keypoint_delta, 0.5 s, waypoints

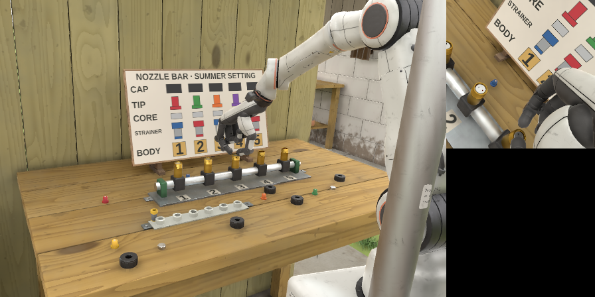R 57 369 1163, 5 100 -4, -77 6 64, 6, tips 24 46 155, 26 86 157, 9 62 95, -14 61 83, -31 58 77. Base. Camera 467, 1 29 96, 100 -5 0

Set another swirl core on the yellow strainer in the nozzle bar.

R505485500503500497496501503t500498500i499503500m499500510r500496509l501498507 B500500500
